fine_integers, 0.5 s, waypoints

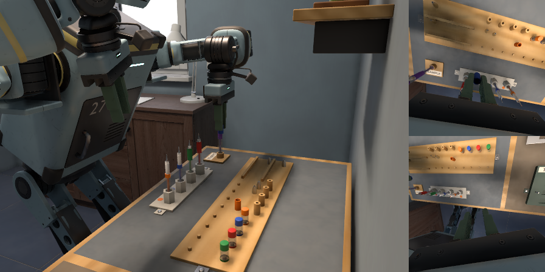R 357 -278 283, 0 25 -97, 24 -94 -24, 26. L 426 65 173, 0 0 -100, 0 -100 0, 15. Base. Camera 742 -757 414, -39 87 -30, 92 40 -2
35724,-27829,28314,-28738,-3523,-456,2607,42602,6514,17294,-31412,45,-27,1474,0,0,0

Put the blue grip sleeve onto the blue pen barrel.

35729,-27834,28248,-28736,-3525,-452,2607,35645,-1840,18992,-31438,30,18,905,0,0,0
